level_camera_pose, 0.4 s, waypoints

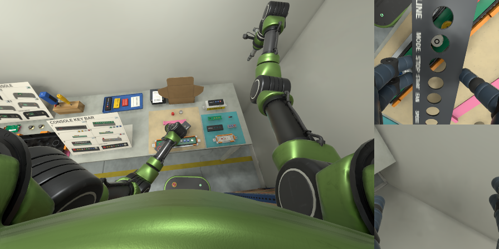R 374 527 754, 14 71 69, 14 -71 69, 126, tips 0 -75 146, 12 74 147, -12 74 147. L -99 926 344, 0 100 -1, -71 0 71, 52, tips 0 35 145, 12 -34 146, -12 -34 146. Camera 1014, 0 90 43, 100 0 0
R594632438514571569514429569126t500500500i500500500m500500500 L475731336500600499429500571052t500500500i500500500m500500500

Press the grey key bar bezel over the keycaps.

L479733332501600499473502596038t500484496i500513497m500513497
